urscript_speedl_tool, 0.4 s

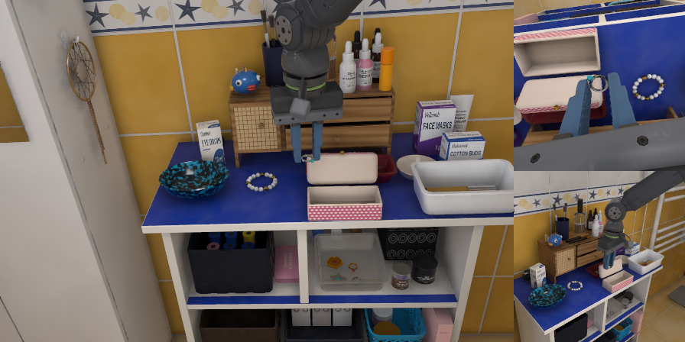R 55 397 696, -1 100 5, -100 0 -8, 22. Camera 518, -4 52 85, 100 8 0

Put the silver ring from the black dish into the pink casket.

speedl(in_tool([0.051, -0.123, 0.008, 0.02, -0.01, 0.33]), a=5)
rq_move(221)
